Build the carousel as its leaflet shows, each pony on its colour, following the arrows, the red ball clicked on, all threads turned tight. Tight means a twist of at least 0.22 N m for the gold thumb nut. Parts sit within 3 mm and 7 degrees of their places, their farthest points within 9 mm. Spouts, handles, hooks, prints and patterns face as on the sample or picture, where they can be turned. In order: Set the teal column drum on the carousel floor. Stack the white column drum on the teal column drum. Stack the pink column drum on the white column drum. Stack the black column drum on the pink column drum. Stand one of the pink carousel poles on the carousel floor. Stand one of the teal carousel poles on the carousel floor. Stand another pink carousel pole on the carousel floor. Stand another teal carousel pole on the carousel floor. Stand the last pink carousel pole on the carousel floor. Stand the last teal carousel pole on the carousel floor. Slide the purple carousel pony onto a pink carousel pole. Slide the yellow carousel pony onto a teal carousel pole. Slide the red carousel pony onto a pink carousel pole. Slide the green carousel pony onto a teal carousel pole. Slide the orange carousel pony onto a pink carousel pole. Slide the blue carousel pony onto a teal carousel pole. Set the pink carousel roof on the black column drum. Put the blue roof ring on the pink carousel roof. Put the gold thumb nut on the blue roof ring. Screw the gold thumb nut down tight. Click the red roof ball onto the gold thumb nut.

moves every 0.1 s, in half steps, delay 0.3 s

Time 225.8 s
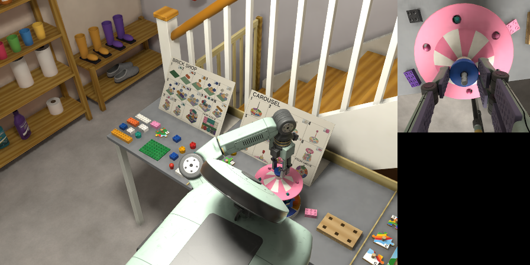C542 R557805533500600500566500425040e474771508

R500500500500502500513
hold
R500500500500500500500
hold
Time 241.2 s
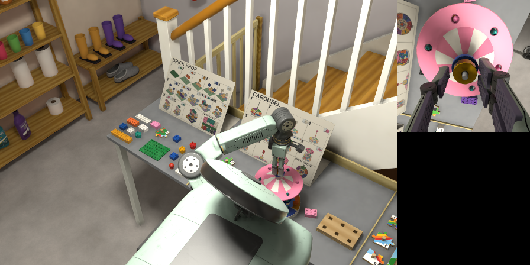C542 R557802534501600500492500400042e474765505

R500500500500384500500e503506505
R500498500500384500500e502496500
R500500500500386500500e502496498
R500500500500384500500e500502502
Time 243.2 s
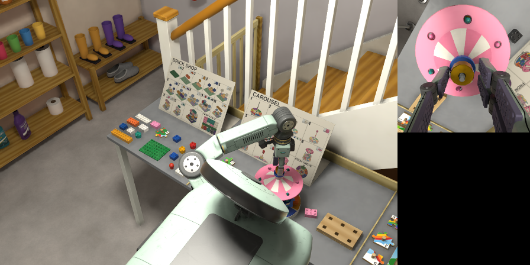C542 R557801534500600500504500600042e475764504

hold
hold
hold
hold
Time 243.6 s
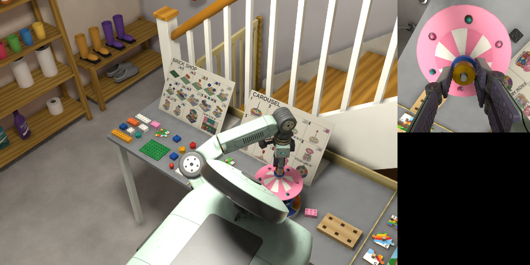C542 R557801533500600499505501600032e475764504

R501500504500506500500
R501502504500544500500
R501502504500588500500
R499502504500610500500
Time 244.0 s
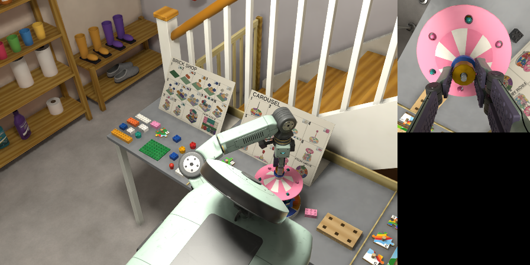C542 R557801533500600500506500600032e475764505

R499502504500612500500e502530518
R498502502500616500500e498504502
R498502502500616500500e498502500
R498502502500616500500e498504500
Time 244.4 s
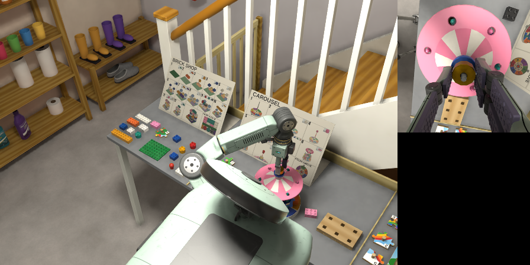C542 R557801533500600500561500579032e476771509

R498502502500618500500e497496495
R498502502502616500500e497498496
R498502502502614500500e496506501
R496502503500614500500e496506501
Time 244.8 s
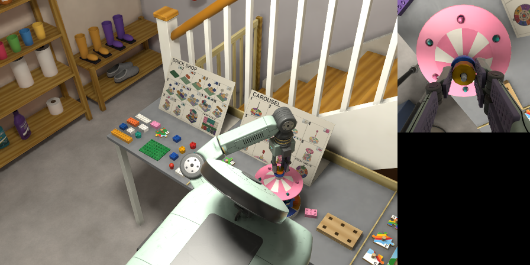C542 R557801534500600500600500509032e476771509

R496502503500616500500e498502498
R496502503500618500500e495500497
R496502503500616500500e496502499
R496502503500616500500e498506502
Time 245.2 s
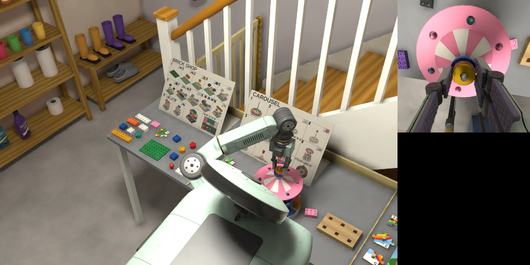C542 R557801533500600500575500434032e476771509

R495502503500614500500e498504500
R495502503502614500500e497498496
R495502505502616502500e498502500
R495502505502616502500e500500500
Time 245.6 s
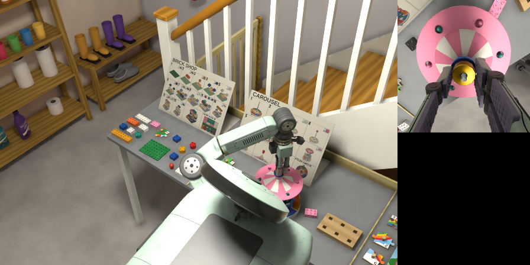C542 R557801533501600500502500400032e475772509

R495502505502616502500e497494495
R495502505502616502500e498500498
R497502505502616500500e498500498
R497502507502614500500e498506502
